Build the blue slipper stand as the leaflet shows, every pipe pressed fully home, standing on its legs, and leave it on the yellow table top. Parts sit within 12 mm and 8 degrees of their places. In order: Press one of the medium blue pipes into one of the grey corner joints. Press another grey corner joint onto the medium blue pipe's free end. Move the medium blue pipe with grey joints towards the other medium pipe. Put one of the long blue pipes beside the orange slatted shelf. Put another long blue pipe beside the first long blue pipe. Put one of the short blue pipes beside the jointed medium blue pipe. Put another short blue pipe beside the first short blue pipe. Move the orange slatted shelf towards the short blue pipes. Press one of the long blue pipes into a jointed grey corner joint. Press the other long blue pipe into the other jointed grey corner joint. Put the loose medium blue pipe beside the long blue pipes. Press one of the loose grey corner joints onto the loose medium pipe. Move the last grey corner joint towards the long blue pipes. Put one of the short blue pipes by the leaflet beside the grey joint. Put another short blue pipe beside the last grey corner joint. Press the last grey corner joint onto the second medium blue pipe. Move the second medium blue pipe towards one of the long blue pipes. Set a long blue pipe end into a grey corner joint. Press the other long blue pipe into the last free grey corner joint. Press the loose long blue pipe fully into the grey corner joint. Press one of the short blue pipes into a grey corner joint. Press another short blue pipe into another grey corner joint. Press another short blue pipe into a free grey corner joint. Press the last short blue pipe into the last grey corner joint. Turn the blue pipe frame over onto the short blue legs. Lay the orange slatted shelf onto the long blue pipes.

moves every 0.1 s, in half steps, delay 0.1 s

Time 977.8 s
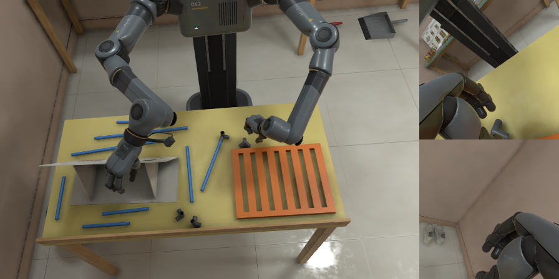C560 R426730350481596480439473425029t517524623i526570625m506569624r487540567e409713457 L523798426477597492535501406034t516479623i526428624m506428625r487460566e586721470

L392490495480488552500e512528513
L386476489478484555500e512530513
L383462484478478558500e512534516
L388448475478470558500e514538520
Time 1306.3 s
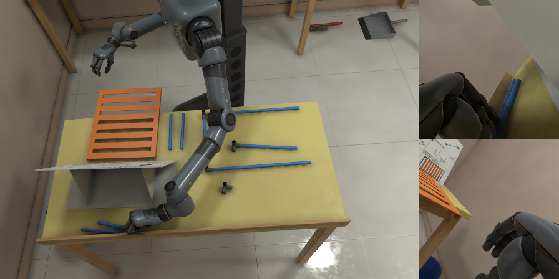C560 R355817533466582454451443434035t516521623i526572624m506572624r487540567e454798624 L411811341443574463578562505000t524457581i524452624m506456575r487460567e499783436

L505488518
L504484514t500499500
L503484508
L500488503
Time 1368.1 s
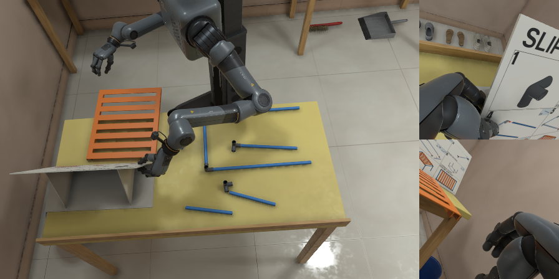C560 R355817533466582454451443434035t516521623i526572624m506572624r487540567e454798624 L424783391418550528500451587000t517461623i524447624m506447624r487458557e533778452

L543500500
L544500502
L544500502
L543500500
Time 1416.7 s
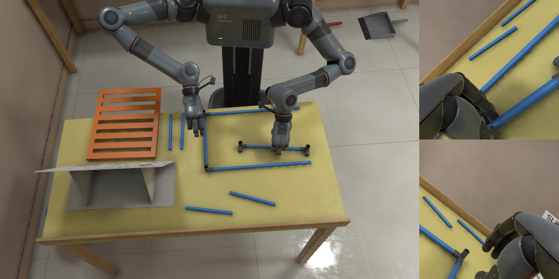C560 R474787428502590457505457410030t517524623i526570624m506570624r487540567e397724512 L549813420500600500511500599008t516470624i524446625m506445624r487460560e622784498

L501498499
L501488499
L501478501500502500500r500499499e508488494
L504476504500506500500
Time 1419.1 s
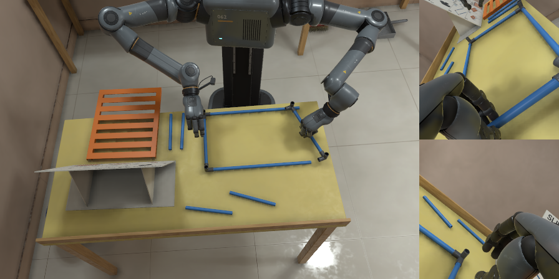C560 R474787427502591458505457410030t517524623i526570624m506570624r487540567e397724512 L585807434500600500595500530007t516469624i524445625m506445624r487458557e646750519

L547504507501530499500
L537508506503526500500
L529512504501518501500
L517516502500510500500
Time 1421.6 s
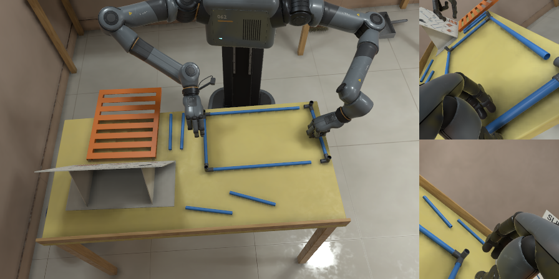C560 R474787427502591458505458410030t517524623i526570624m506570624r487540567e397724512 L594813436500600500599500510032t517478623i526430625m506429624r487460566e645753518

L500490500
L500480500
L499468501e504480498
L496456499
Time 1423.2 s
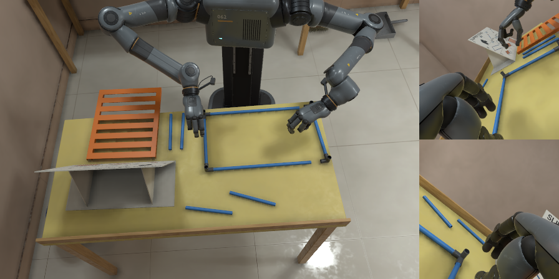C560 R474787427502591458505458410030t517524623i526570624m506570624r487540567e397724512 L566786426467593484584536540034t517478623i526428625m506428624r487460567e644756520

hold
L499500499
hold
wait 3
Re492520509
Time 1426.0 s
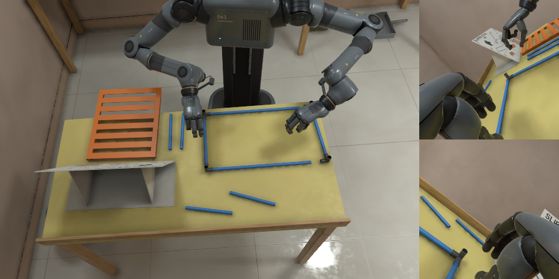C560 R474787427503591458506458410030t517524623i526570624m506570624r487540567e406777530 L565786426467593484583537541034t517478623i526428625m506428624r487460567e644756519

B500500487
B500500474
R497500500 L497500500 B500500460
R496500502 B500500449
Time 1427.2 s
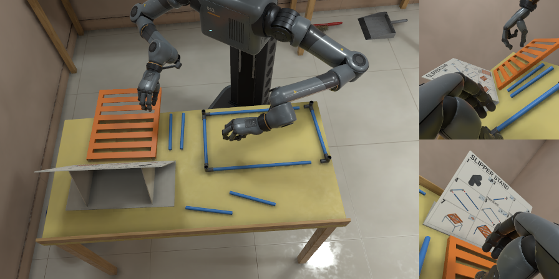C560 R421788465483591461462458418030t517524623i526570624m506570624r487540567e410777587 L500786421463593501593537497034t517478623i526428625m506428624r487460567e615756465

B500500440
L503500500 B499500450
R501500499 B499500461
B500500473
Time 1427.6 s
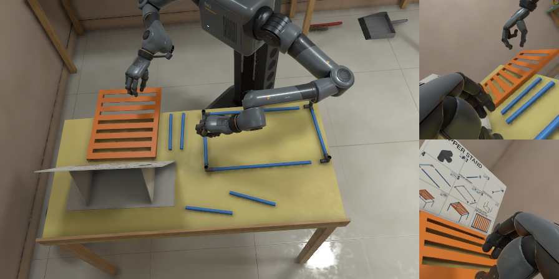C560 R409788482477591464450458425030t517524623i526570624m506570624r487540567e417777605 L480786426464593507591537483034t517478623i526428625m506428624r487460567e601756452

L501500499 B500500486
R501500496 L503500497 B496500496
B484500501
B468500501
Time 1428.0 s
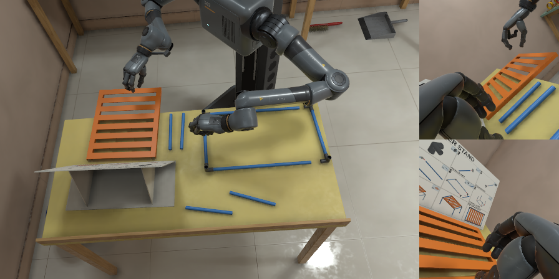C560 R408788486476591465448458426030t517524623i526570624m506570624r487540567e420777608 L479787428464593508591537480034t517478623i526428625m506428624r487460567e600756452

B455500500
B449500499
B449500499
B456500499
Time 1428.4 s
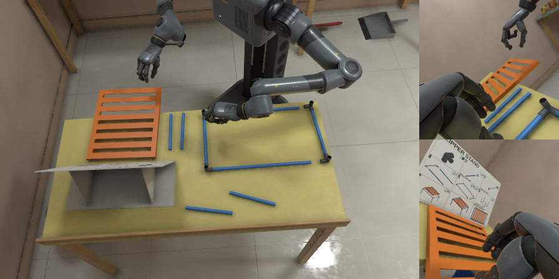C560 R425787501476590465448457426030t517524623i526570624m506570624r487540567e435777622 L495786443463593508591537480034t517478623i526428625m506428624r487460567e615756466

B469500500
B486500501
B497500505
B501500514
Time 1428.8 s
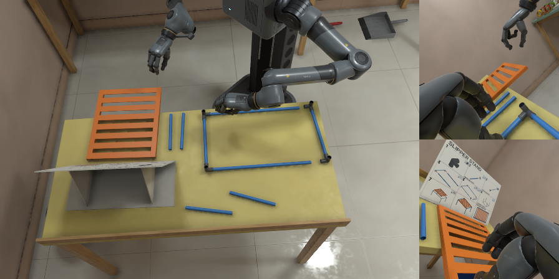C560 R431787506476590465448457426030t517524623i526570624m506570624r487540567e441777628 L501786449463593508591537481034t517478623i526428625m506428624r487460567e622756472

B501500526
R504496501 B501500538
L506498503 B500500547
R501500499 B500500554
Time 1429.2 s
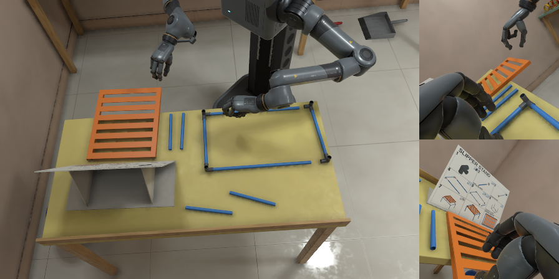C560 R438787495479590463456457421030t517524623i526570624m506570624r487540567e436777617 L514786445463593504592537490034t517478623i526428625m506428624r487460567e631756480

L501502499500498500500 B500500561
R501500499 B500500567
B500500574
B500500577
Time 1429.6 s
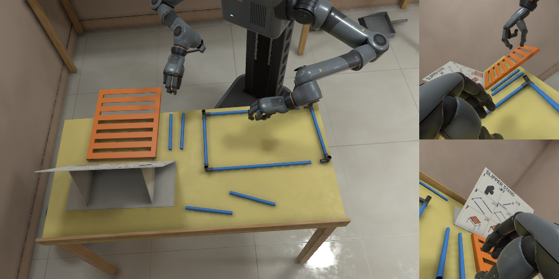C560 R455787475487591459472458414030t517524623i526570624m506570624r487540567e430777594 L540786441463593497592537509034t517478623i526428625m506428624r487460567e648756499

B500500580
B500500581
B500500581
B500500579
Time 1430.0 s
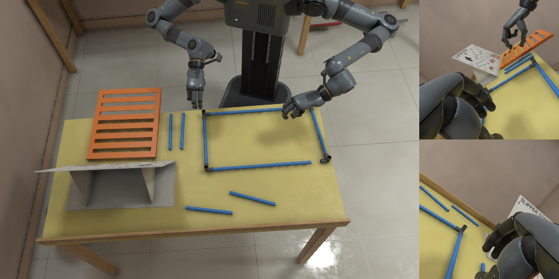C560 R481787456497591458494458410030t517524623i526570624m506570624r487540567e428777566 L571786443465593488588537530034t517478623i526428625m506428624r487460567e662756526

B500500576
B500500571
B500500565
B500500559
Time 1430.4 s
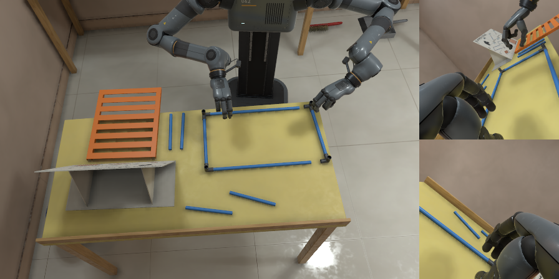C560 R508787445506591458513458410030t517524623i526570624m506570624r487540567e432777541 L599786452468593481579537549034t517478623i526428625m506428624r487460567e670756552

B500500550
B500500540
R497500500 B500500530
L499498499 B500500520
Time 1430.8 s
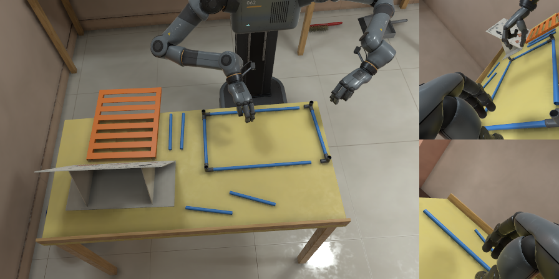C560 R524787441512591459525458413030t517524623i526570624m506570624r487540567e437777527 L614786460471593477572537558034t517478623i526428625m506428624r487460567e671756568

R497500500 L497498497 B500500510
R497500500 L496500499500502500500
hold
L500500500
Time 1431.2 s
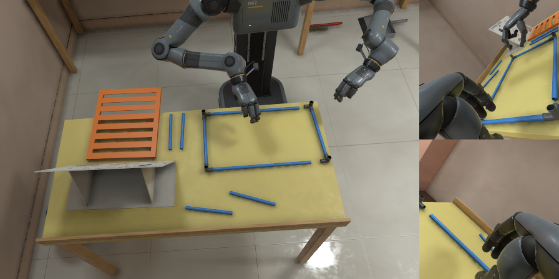C560 R526788441512591459526458413030t517524623i526570624m506570624r487540567e437777525 L615786461471593476572537559034t517478623i526428625m506428624r487460567e671756570

hold
hold
R507500507496500499500 L493500502503502497500
R516500515491500498500 L483500507505504494500
R533502529486502495500 L468502512508510488500
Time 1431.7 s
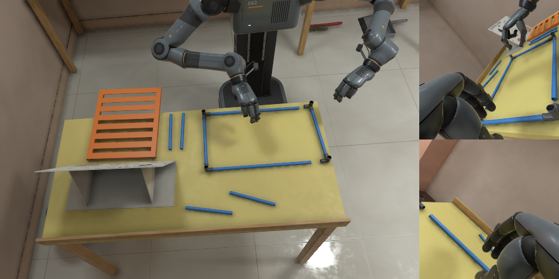C560 R527787442513590457526456414030t517524623i526570624m506570624r487540567e438779526 L614786461472593478573536559034t517478623i526428625m506428624r487460567e672755568

R549502541478502494500 L453504517512514484500
R560504550476502494500 L439512520514514478500
R564508552478504494500 L431522524517512475500
R558510546490506494500 L432530525517508475500
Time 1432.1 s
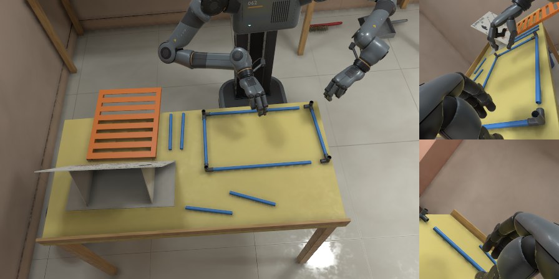C560 R538788451516581444522442422030t517524623i526570624m506570624r487540567e447790532 L604789465484598489582519554034t517478623i526428625m506428624r487460567e674746558

R550514537505506497500e551534494 L439534523516504476500
R541516526518508500500 L454528518510502482500
R534520519529510504500 L472518510505502491500
R531520519533510505500 L486510506
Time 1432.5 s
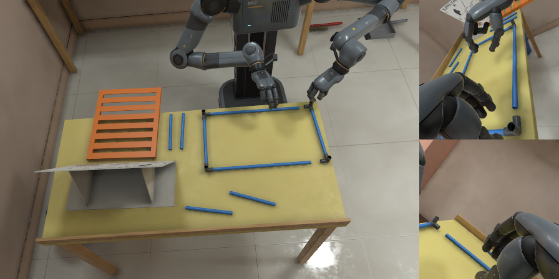C560 R548791458513584448517446417030t517524623i526570624m506570624r487540567e460797529 L593795470499600499585501553034t517478623i526428625m506428624r487460567e673748548

R531520519536510505500 L496502502500500500500
R531520519536510505500
R531520517533510505500
R531520517533512505500
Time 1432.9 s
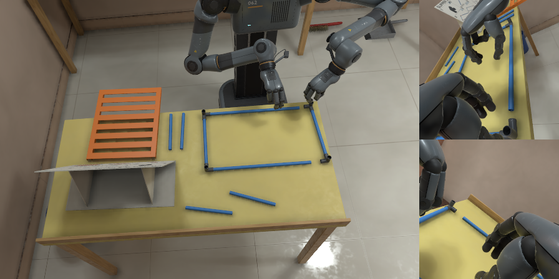C560 R554796463507595470511470405030t517524623i526570624m506570624r487540567e476802525 L592796470500600500585500552034t517478623i526428625m506428624r487460567e673749548

R529520518533512505500
R528518517531508504500e560504487
R522516514527508503500
R516512509519506503500
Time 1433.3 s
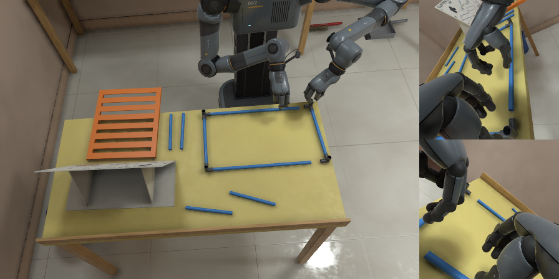C560 R560800467502600493505493400030t517524623i526570624m506570624r487540567e489803523 L592796470500600500585500552034t517478623i526428625m506428624r487460567e673749548

R509508505511504502500
R503502503
hold
hold
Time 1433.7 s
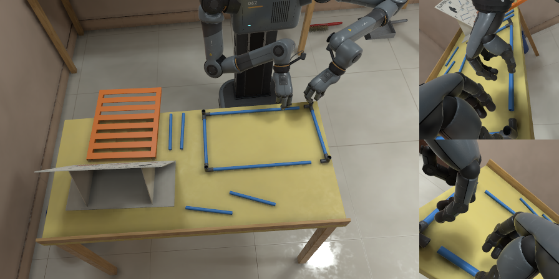C560 R562802469500600500502500400030t517524623i526570624m506570624r487540567e492803523 L592796470500600500585500552034t517478623i526428625m506428624r487460567e673749548

R499506499500498500500 L499506501
R499514499 L500514503
R496526499500498500500 L500524503
R494534497 L499532501
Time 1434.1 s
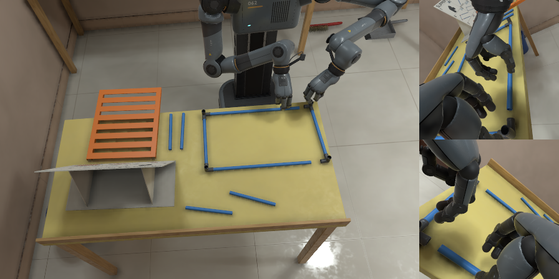C560 R562805468500600500503500400030t517524623i526570624m506570624r487540567e490803524 L592799470500600500585500552034t517478623i526428625m506428624r487460567e673750548

R494536497500498500500 L497534503
R497536500 L497534503
R499532501 L499530501
R500526500 L501524501
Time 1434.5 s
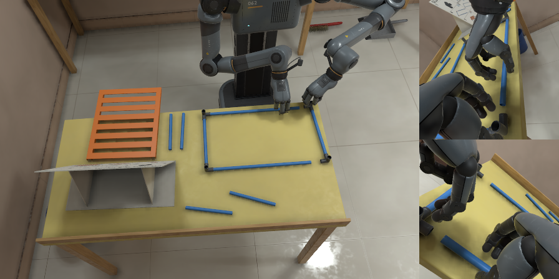C560 R561812468500600500504500400030t517524623i526570624m506570624r487540567e487804527 L591806471500600500585500552034t517478623i526428625m506428624r487460567e672754549

R500518500 L500516500
R500510500 L500510500
R500506500
Rt500502500i500499500m500499500r500500499
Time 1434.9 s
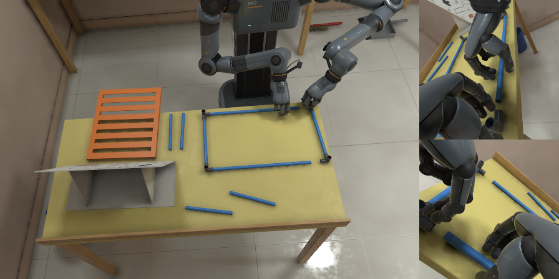C560 R561814468500600500504500400030t517524623i526570624m506570624r487540567e486804528 L591808471500600500585500552034t517478623i526428625m506428624r487460567e672755549

Rt500507499i500497499m500497499r500500498
Rt501513497i500494499m500494498r500500497 L500500500501500499500
Rt502519495i499491498m500492497r500500497
R499506499t502517496m500493498r500500497
Ri500494499m500495499r500500497
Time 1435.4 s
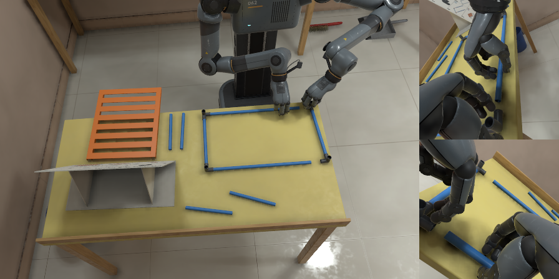C560 R561815468500600500504500400010t518537620i525564623m506563622r487540564e486804528 L592808471500600500585500552034t517478623i526428625m506428624r487460567e672755549

Rt500507498i500494499m500495499r500500497
Rt500508498i499493499m500494499r500500497
Rm500493498r500500497 Lt500497500i500503500m500502500
Rt501509497i499492498m500493498 L500500497i500501500m500501500
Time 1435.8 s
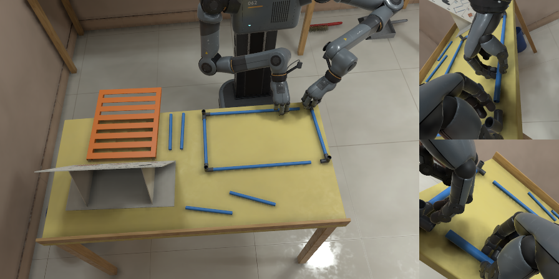C560 R561814468501600500504500400008t518538621i525562624m506562623r487540560e486804528 L592808471500600500585500552034t517478623i526428625m506428624r487460567e672755549

Rt501511497m500492498r500501498 Lt501491498i500504499m500504499r500500498
L499502499t501500500i500501500m500501500r500500499
Rt501511496 L499502499t501494499i500504499m500503499r500500499
Rr500501499 Lt499502501i500500501m500501501r500500501
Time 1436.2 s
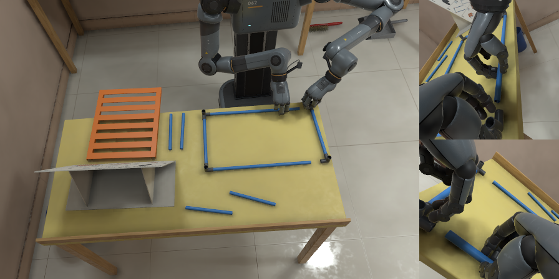C560 R561814468500600500504500400007t518538622i525562624m506562623r487541558e486804528 L591808471500600500585500552026t517473623i526431624m506431624r487460566e672756549

L499500499t500497500i500501500m500502500
Lt500492498i500504499m500504499r500500497
Lt500498500i500504500m500504500r500500501
Lt500499501r500500501
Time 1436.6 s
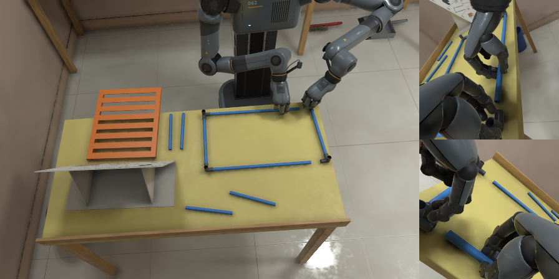C560 R561814468500600500504500400007t518538621i525562624m506562623r487542557e486804528 L591808470500600500585500552016t517468622i525435624m506435623r487460565e672756548

Lt499501502i500502501m500503501
Lt500499501i500504500m500504501
Lt500496500i500505500m500504500
Lt500495500i499505500m500505500
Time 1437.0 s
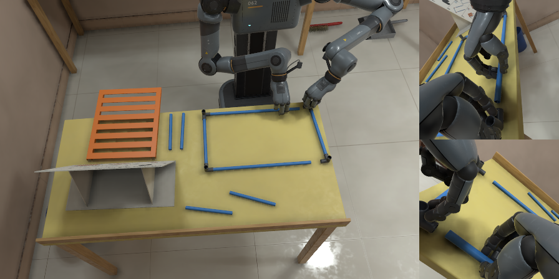C560 R561814468500600500504500400007t518538621i525562624m506562623r487542557e486804528 L591808471500600500585500552013t517468624i525438625m506439625r487460567e672756548

Lt500497500m500506500
Lt500501500i500500499
Lt501493498i500504499m500502499
Lt502484495i499507498m500504497r500500497
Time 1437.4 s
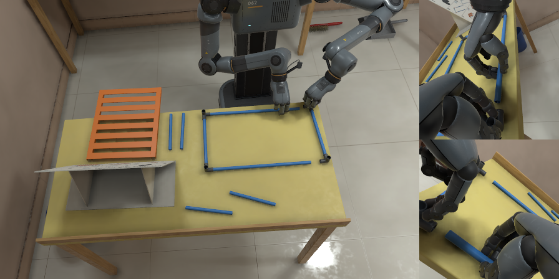C560 R561814468500600500504500400007t518538621i525562624m506562623r487542557e486804528 L591808471500600500585500552011t517468624i525440625m506443625r487460567e672756548

Lt502483495i499508498
Lt501485495m500505497r500500497
Lt501485495i499509497m500506497r500500497
Lr500500497
